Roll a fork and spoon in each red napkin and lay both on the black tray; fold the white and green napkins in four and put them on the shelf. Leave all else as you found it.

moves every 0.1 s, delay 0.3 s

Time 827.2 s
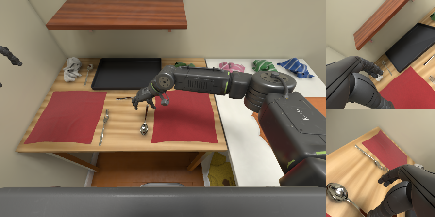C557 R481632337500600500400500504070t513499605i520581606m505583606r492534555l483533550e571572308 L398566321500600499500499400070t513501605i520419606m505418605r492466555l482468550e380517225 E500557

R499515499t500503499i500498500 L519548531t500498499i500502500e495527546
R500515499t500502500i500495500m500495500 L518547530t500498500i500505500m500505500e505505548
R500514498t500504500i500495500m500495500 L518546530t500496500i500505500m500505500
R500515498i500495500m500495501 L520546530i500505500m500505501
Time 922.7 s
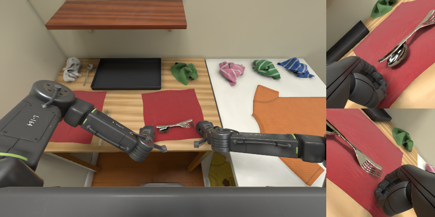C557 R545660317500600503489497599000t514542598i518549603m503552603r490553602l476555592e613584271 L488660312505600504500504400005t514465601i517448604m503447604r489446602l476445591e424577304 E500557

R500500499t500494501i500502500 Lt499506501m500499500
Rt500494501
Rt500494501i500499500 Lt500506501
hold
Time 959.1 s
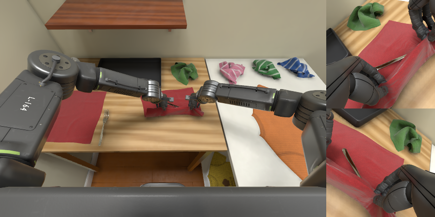C557 R537651348487596475500525597000t513538603i518547606m504546605r490540601l477543592e599574293 L502651346513595472479475405000t514461602i519452606m504456604r490458602l477457592e434560311 E500557

R500500488508500499500 L499502483509500500500
R500500484511500499500r500499500 L499503479512500499500
R499501482512500499500 L499503476513500499500
R499501482512500499500 L499504476512500499500
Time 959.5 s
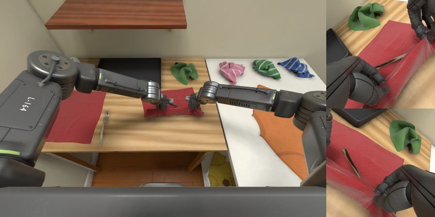C557 R537651347487597478500522597000t513538603i518547606m504546605r490539601l477543592e600574292 L502651344513596475479478405000t514461602i519452606m504456604r490458602l477457592e432561311 E500557

R499502483511500499500 L499505477511500500500e493516494
R499503483511500499500r500501500 L500507478511500500500e495517494
R499505483510500499500 L500509479510500500500e498518494
R499506482510500499500 L500511479510500500500e499519494
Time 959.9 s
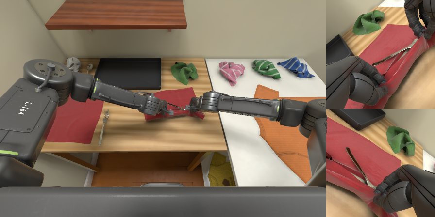C557 R537652342488599492500508600000t513538603i518547606m504546605r490539601l477543592e604577287 L502653337513599489479492403000t514461602i519452606m504456604r490458602l477457592e428567309 E500557

R500505485508500499500r500499500 L500509482508500499500
R499504488506500500500 L500508485506500499500
R499502492 L500505490504500500500
R499501496502500500500r500500499 L499502495502500500500
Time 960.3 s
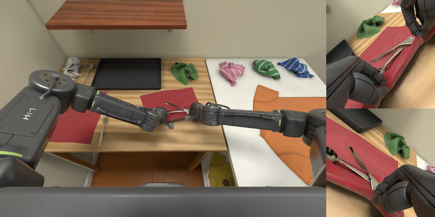C557 R537654337489599504500496600000t513538603i518547606m504546605r490539601l477543592e606581283 L502656331513599501479504402000t514461602i519452606m504456604r490458602l477457592e427574307 E500557

Rt502514493i499489495m500496498r500502500l500501500 Lt500489495i498512495m500502499r500499500l500499500
Rt501504498i499495498m500499499r499506501l500504500 Lt499498499i499506497m500499500r500496500l500496500
Rt500495501i499500499m500502500r499508501l500507500 Lt498507502i499501499m500496501r500493500l501495500
Rt500492502i499502500m500502501r500508501 Lt499509503i500500499m500495502l500495500
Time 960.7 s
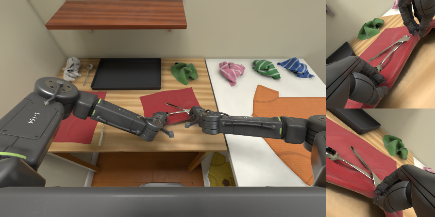C557 R537655335489599508500492600000t513538603i518547606m504546605r490538601l477543592e606583282 L502658328514599506479509403000t514461602i519452606m504456604r490458602l477457592e427576306 E500557

Rt500492502i500502500m500502501r500506500l500505500 Lt499510503l500496500
Li500498500r500498500l500496500
Rt500495500i500503500m500503500r500504500l500504500 Lt500504500i500496500m500497500r500496500l500495500
Rt500497500i500503500m500503500
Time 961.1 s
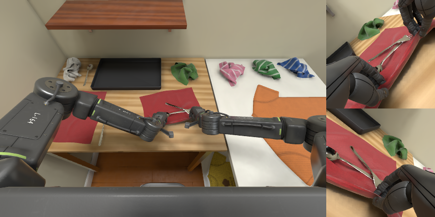C557 R537655335489599508500492600003t513532604i517548605m504548605r490547602l477549592e606583282 L502658328514599506479509403003t513468604i518452605m504452605r490452602l477451592e427576306 E500557

hold
Ri500501500 Lt500501500m500499500
Rt500497500i500504500m500504500r500504500l500504500 Lt500504500i500497501m500496500r500497500l500497500
Lr500497500l500497500
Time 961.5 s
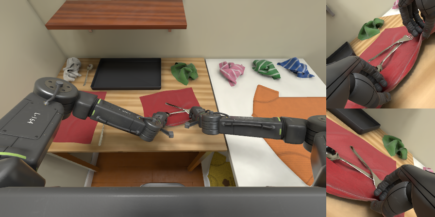C557 R537655335489599508500492600011t513527605i518551605m503551605r490551602l477553592e606583282 L502658328514599506479509403011t513473604i518449605m504449605r489448602l477446592e427576306 E500557

Rt500497500i500503500
Rt500499500i500501500m500501500r500501500l500500499 Lt500501500i500499500m500499500
Rt500496500i500503500m500503500r500503500l500503500 Lt500503500i500496500m500497500r500496500l500496500
Rm500503500r500503500 Lm500497500
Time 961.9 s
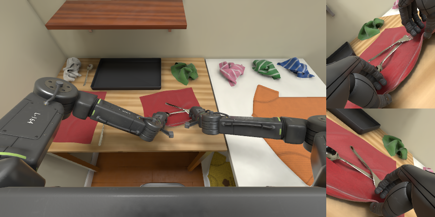C557 R537655335489599508500492600018t512524605i518555605m503555605r490555602l477557592e606583282 L502658328514599506479509403019t513476604i518446606m504445605r489445602l477443592e427576306 E500557

hold
Rt500499500 Li500500499r500500499l501500500
Rt500497500i500503500m500503500r500503500l500503500 Lt500503500i500497500m500497500r500497500l500497500
hold
hold
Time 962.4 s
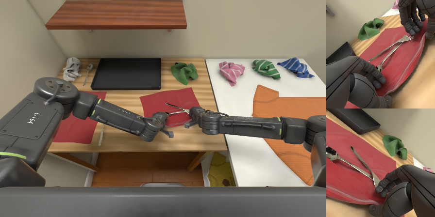C557 R537655335489599508500492600024t512521605i518558605m503558605r490558602l477560592e606583282 L502658328514599506479509403024t512479604i518442605m503442605r489441602l477440592e427576306 E500557

Rt501500500 Lr500499500l500499500
R500497499t500497500i500502500m500502500r500503500l500503500 L499496499t500503500i500498500m500498500r500498500l500498500
R500493499499500499500t500499500i500501500m500501500r500501500l500501500 L499492500499499501500t500501500i500500499m500499500r501500500l501500500
R500486501t500496500i500504500m500504500r500504500l500504500 L498484501499498501500t500504500i500496500m500496500r500496500l500496500
R500480502498500498500t500499500i500501500m500501500r499500500l500500499e501487508 L498478502498497501500t500501500i500499500m500499500r500499500l500499500e499484505
R500477504498500498500t500496500i500504500m500503500r500503500l500504500 L496474503498496502500t500504500i500496500m500496500r500496500l500496500e498480506
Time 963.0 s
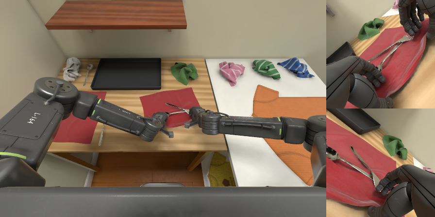C557 R537654335489599508500492600031t512517605i518561605m503561605r490562602l477564592e606582282 L502657328514599506479509403032t512483604i518438606m503439605r489438602l477436592e427575306 E500557

R501478505497501497500i500502500m500502500 L495475504498495502500m500498500r500498500l500498500e499482505
R501482510498499497500 L492478509499493503500e498484504
R502485518499498497500 L488482516499491503500e498486503
R504488531499495497500 L482486529499488504500e496487502
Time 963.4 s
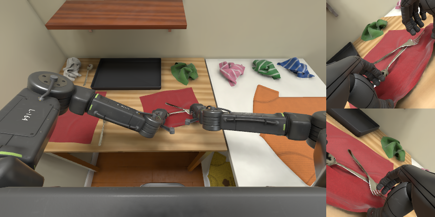C557 R537649336491599506500493600035t512515605i518564605m503564605r489564602l477565592e607579283 L502651329512599505482507402036t512485604i518436605m503436605r490436602l477434592e426571307 E500557

R506490542499493497500 L475488540499486504500e497486502
R507492551499492497500 L471489548499485505500e497485502
R508492554500491497500 L468490552500484505500e499487502
R507492550501492497500 L471491547500485504500e501491502
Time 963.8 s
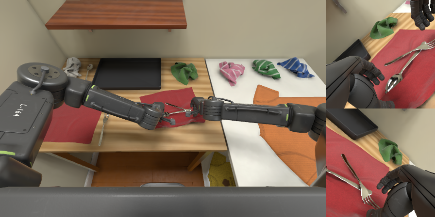C557 R538643343495600504497496600040t512513605i518565605m503565605r489566602l477568592e606573288 L497644336507600504494504400040t512487604i518434605m503435605r490434602l477432592e425565309 E500557

R506493541501493497500 L475492540500488504500e503494502
R504496526501495498500 L483494525500492502500e504498502
R502497513 L491497512
L497499503
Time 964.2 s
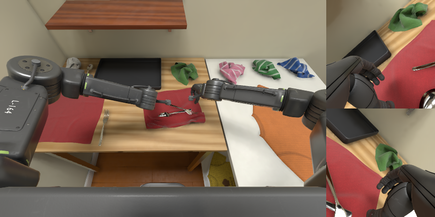C557 R541641361498600503486497599040t512513605i518565605m503565605r489566602l477568592e601569294 L486641353502600504512503401040t512487604i518434605m503435605r490434602l477432592e425561309 E500557

hold
hold
hold
hold
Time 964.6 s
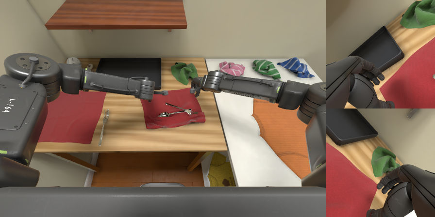C557 R542640366499600503483497598040t512513605i518565605m503565605r489566602l477568592e599569295 L483640358500600503518503402040t512487604i518434605m503435605r490434602l477432592e425560309 E500557

R498504505i500501500r500501500 L500504504m500499500
R496509512m500501500 L501509509t500501500i500499500r500499500l500499500
R493515521500500501500 L502515516
R491518527t500499500i500501500m500501500r500501500l500501500 L502518520m500499500l500499500
R490520529m500501500 L502520522r500499500
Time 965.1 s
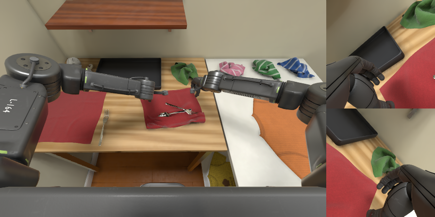C557 R542641368499600503483497598040t512513605i518566605m503565605r489566602l477568592e598569296 L483641360500600504517504402040t512487604i518434605m503434605r490434602l477432592e426561309 E500557

R491521528i500501500r500501500 L502521521t501501500l500499500
R493520522 L501520517
R495519515501500501500 L501519512e517513500
R497516508 L501517506501500499500
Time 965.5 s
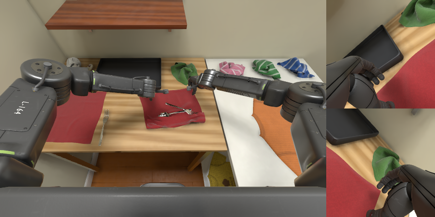C557 R539647377498600503483497598042t512512605i518567605m503567605r489567602l477569592e588573301 L484647366500600503517503402042t512488604i518434605m503433605r490433602l477431592e431566309 E500557

R498515503 L500515502
R499514499 L500513500
R499512499 L499512499
R500510498 L500511499500500500500
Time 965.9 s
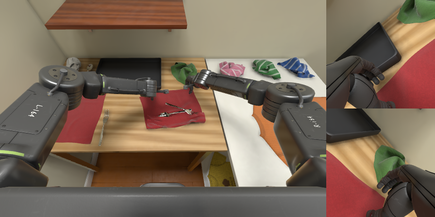C557 R538654382497600503483497598042t512512605i518567605m503567605r489567602l477569592e581577302 L485654371500600504517503402043t513488604i518433605m503433605r490433602l477431592e436571309 E500557

R500508498 L500508499
R500505498 L500505498
hold
hold
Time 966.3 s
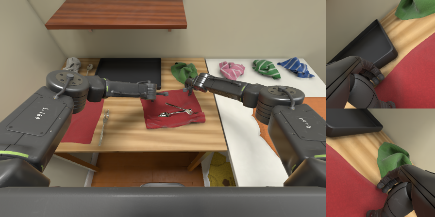C557 R537659382497600503483497598042t512512605i518567605m503567605r489567602l477569592e579580302 L485659371501600504517503402043t513488604i518433605m503433605r490433602l477431592e437574309 E500557

hold
R500500499t501499500
Lt499501500
R500502499 L500501499
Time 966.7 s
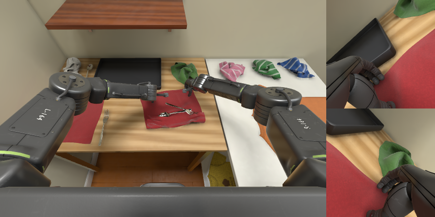C557 R537660383497600503483496598042t512512605i518567605m503567605r489567602l477569592e578580302 L485660371501600504517503402043t513488604i518433605m503433605r490433602l477431592e438574309 E500557

L500502499
hold
R500503498t502500500 L499503499
hold
Rt502499500
Lt499501501
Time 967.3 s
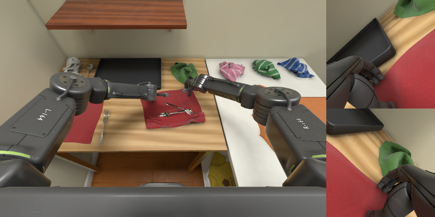C557 R537660383497600503483497598042t512512604i518567605m503567605r489567602l477569592e578580303 L485660372501600504517503402043t513488604i518433605m503433605r490433602l477431592e438574309 E500557

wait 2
Rt501500501i500499500m500499500r500499500l500499500 Lt499500500m500501500r500501500l500501500
hold
Rt501503500i500498500r500495500l500496500 L499502499t500498500i500501500r500505500l500504500
Rt501512498i500494499m500496499r500494500l500494500 Lt501490499i500505500m500503500r500506500l500506500
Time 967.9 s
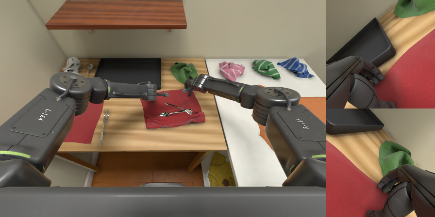C557 R537660383497600503483497598042t512512604i518567605m503567605r489567602l477569592e578581303 L485660372501600503517503402042t513488605i518433605m503433605r490433602l477431592e438574309 E500557

Rt502521496i500489499m500494499 L499503500t501482497i499509499m500505499
Rt502523495i500489498m500493498r500496500l500496500 Lt502476494i499512498m500507498r500503500l500504500
Rt502518496i500490499m500493499r500496500l500496500 Lt501486497i500508499m500506499r500504500l500505500
Rt500505499i500495499r500494500l500494500 Lt499512502i500496501m500499501r500498500l500498500
R500501498t499497502i500499501r500494500l500494500 Lt498517504i501492502m500496502
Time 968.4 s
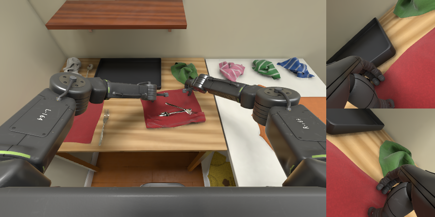C557 R537660383497600503483497598022t513525602i518558605m503562605r489561602l476563592e578581303 L485660372501600503517503402026t513477603i517440605m503437605r490439602l477437592e438575309 E500557

R500502498t499493503m500498501r500494500l501494500 Li500490502
Rt499493503 L500502498t499511502m500496501
Rt500495502i500502501r500497500l500497500 Lt500510502i500499500
R500503498t500495502m500499501r500498500l500498500 Lt500510501i500501499
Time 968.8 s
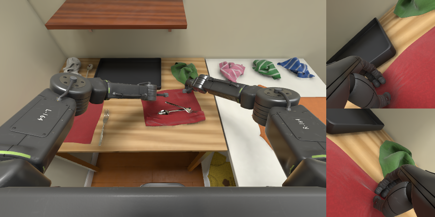C557 R537660383497600503483496598008t514534601i518552604m503556604r489555602l476557592e578581302 L485660372501600504517504402025t513476603i518439605m503438605r490438602l477436592e438574309 E500557

Rr500498500l500498500 L500504498t500511501i500502499
Rt499495502m500500501r500499500l500499500 Lt500500501i500503499m500502499r500504500l500504500
Rt499492502i500504501m500502501r500504500l500504500 L500503498t501489498i500506499m500504499r500506500l500505500
Rt499489502i500506501m500505501r500509500l500507500 Lt502481495i500510498m500506498r500505500
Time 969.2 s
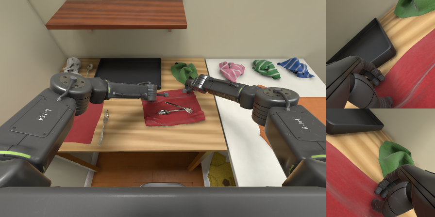C557 R537660383497600504483496598010t513531603i518553605m503555604r489551602l477553592e578581303 L485660372501600504517503402032t513481604i518437605m503436606r490437602l477436592e438574309 E500557

Rt499488501i500506500m500505500r500509500l501508500 L499503500t502479493i500510498m500506498
Rt499487501i500506500m500505500r500507500l500507499 Lt499510502i500497501m500500501r500497500l500498500
R500500499500500500500t499485501i500506500m500505500r500503500 L500499499t499517504
Rt499485502i500506501m500504501 Lt499517504i500492502
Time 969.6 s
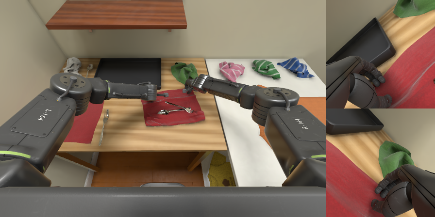C557 R537660384497600504483496598014t513529603i518556605m503557605r489556602l477557592e578581303 L485660372501600503517503402014t514469601i518445604m503440604r490442602l476440592e438575309 E500557

Rt500485502m500503501l500501500 Lt499511502i500495501m500497502
Ri500499500m500500501 Lt500509502i500499501
Rt500492501m500499500 Lt500509502m500497501
Rt500501500r500497500l500497500 Lt500509502i500501500
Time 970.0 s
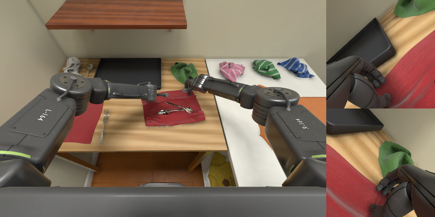C557 R537660383497600504483496598031t512519604i518562605m503562605r489561602l477562591e578581303 L485660371501600504517504402024t513476603i518440605m503441605r490439602l476438592e438574309 E500557

Rt501514498i500494499m500497499r500496500l500496500 Lt500505501i500502499m500499500r500502500l501501500
Rt502523495i500490498m500495498l500496500 Lt500502501m500502500
R500502499t502523494i500490497m500495498r500498500 L500503499m500503499
Rt501511497i500494499m500496499r500497500l500496500 Lt500497499i500501500m500502499r500503500l500503500
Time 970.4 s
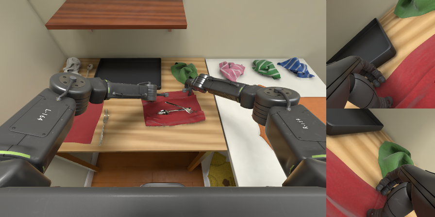C557 R537660383497600503483496598034t512514604i518561605m503561605r489560602l477562591e578581303 L485660372501600504517504402029t513480604i518439606m503439606r490439602l476438592e438574309 E500557

R499501499t499485504i500509502m500504502r500505500l500505500 Lt500499500r500501500l500501500
R499502499m500505502 Lr500499500
R500499499m500506502r500505500 L499499500500500500500t501500500l500499500
Rt499488502m500504501l500502500 Lt501500500r500499500
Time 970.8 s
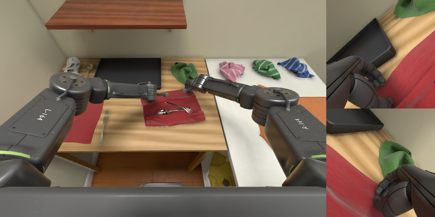C557 R537660383497600504483496598004t514536600i518551603m503556603r489556602l477557592e577581303 L485660371501600503517503402027t512480604i517441605m503441605r490442602l477440592e438574309 E500557

Rt499488501
Rt499489501m500501500
Rt499490501m500499500
Rt499491501
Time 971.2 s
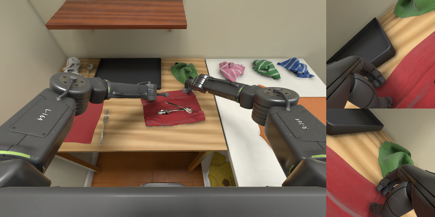C557 R537660384497600504483496598025t513523604i518561605m503561605r489561602l477563592e578581303 L485660372501600503517503402026t513480604i517442605m503441605r490441602l477440592e438574309 E500557

R500502498t500499501i500498500m500498500r500498500l500498500 L500500499t500499500i500499500r500502500l500501500
Rt501508499i500496499m500498499r500494500l500494500 L500501499t500494499i500502500m500501500r500505500l500505500
R500503498t502518496i500492498m500496498 L500502499t500499500i500499500m500499500r500501500l500501500
Rt502524493i500489497m500494498l500495500 L500504499t500493499i500503500m500502500r500504500l500504500
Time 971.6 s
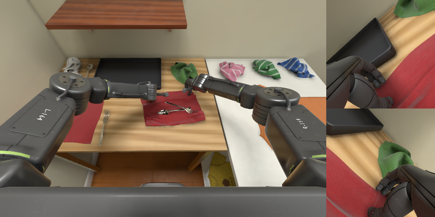C557 R537660383497600503483496598032t512516604i518561605m503561605r489561602l477563592e578581303 L485660371501600503517503402026t513480604i517442605m503441605r490441602l477440592e438574309 E500557

Ri500491498r500497500 Lt500500501i500501500r500499500l500499500
Rt501511497i500493499m500495500r500497500l500497500 Lt501496499i500502500m500501500r500503500l500502500
R499501499t500503500r500496500l500496500 Lt502487497i500506499m500503500l500502500
R499502499t500498502i500498500r500496500l500496500 Lt501501500i500500501m500501500r500499500l500499500
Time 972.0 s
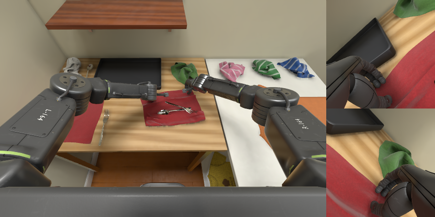C557 R537660383497600503483496598006t514535600i518551603m503556603r489555602l476557592e577581303 L485660372501600503517503402022t512477604i517443605m503442605r490445602l477443592e438575309 E500557

R500503499t499496503m500498501r500496500l500496500 L499502500t500504501i500499500
Rt499494503i500501501m500500501r500497500l501497500 Lm500499501
Rt499493503r500497500l501497500 L499503499t499507502i500496501
Lt499507502
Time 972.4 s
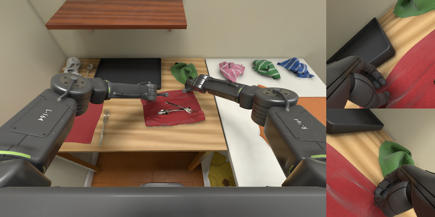C557 R537660384497600504483496598000t514538600i518549603m503552603r489552602l476553592e577581303 L485660372501600503517503402012t513470603i517447605m504445604r490446602l477444592e438575309 E500557

Rt500494502 Lt499503501i500502500m500501500r500502500l500502500
Rt500493502i500504501m500501501r500501500l500501500 Lt500497499i500503499r500506500l500506500
Rt499491503i500506502m500503502r500505500l499505500 Lt501488497i500508498m500504499
Rt499490503i500507502r500507500l500507500 Lt502481493i500510497m500506498
